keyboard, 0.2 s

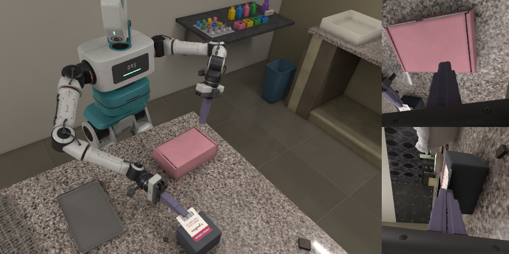R 34 965 596, 76 11 -64, -8 99 7, 0. L 105 863 1003, -15 93 -34, 75 33 57, 0. Base. Camera 1044, 4 67 74, 100 -6 0

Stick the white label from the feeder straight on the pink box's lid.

R> a2 r9 w1 x1
